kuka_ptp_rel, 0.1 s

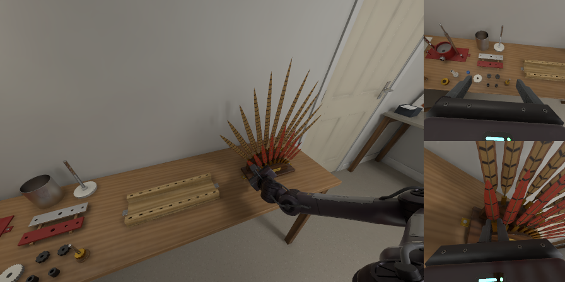R joints 40 75 -81 103 25 -45 -140, 579 -429 77, 86 -33 -39, 0 -77 64, 11. L joints 118 117 -79 138 -81 2 112, 387 418 327, 71 0 -71, 0 -100 0, 100. Torso joints 698. Base. Head -20 35. Camera 136 -30 646, 77 -28 -58, -34 -94 0

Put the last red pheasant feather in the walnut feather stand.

R: PTP_REL {A1 -0.24, A2 -0.11, A3 -0.15, A4 -0.76, A5 0.23, A6 0.67, A7 0.18}
R: GRIP(7.1)
